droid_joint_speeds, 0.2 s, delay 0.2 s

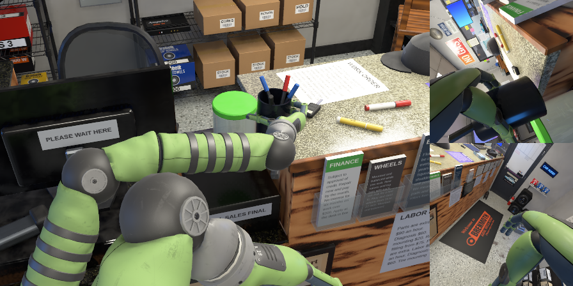R joints -47 16 16 67 -46 93 51, 440 32 551, 0 0 -100, 100 0 0, 118, tips 15 -28 141, 23 110 144, 6 110 144. L joints 26 25 20 78 -115 59 16, 686 690 389, -17 96 -21, -99 -17 0, 88, tips 15 12 143, 23 -91 144, 6 -90 144. Torso joints 460. Camera 305 -293 1090, 19 77 -61, 97 -25 -2

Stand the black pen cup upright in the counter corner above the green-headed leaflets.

[0.00, -0.01, 0.00, 0.02, 0.00, -0.01, 0.01, 0.00, 0.000, 0.000, 0.000, 0.000, 0.000, 0.000, 0.000, 0.000, 0.000, -0.05, 0.40, 0.15, -0.49, -0.10, 0.05, -0.17, 0.39, 0.000, 0.000, 0.000, 0.000, 0.000, 0.000, 0.000, 0.000, 0.000, 0.004]
